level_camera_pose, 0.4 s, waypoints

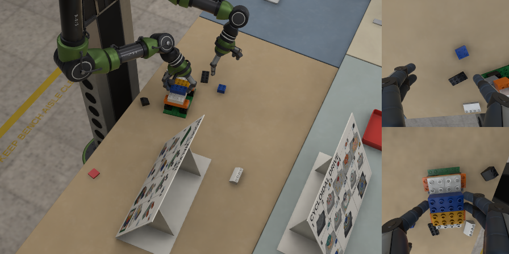R -19 1432 1206, -2 100 0, -96 -2 28, 62, tips 0 -38 144, 12 41 146, -12 41 146. L 166 1427 1333, 6 99 8, -75 10 -65, 110, tips 0 63 146, 12 -64 147, -12 -63 147. Base. Camera 1536, 2 82 58, 100 -2 0
R495858552498600500404498528062t500500500i500500500m500500500 L541857583506599508425510435110t500500500i500500500m500500500 B500500500

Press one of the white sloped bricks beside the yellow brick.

R492845541495600503412494547077t500491501i500505500m500505500 L524858590517598512402515511084t500482500i500516500m500515500 B500500499
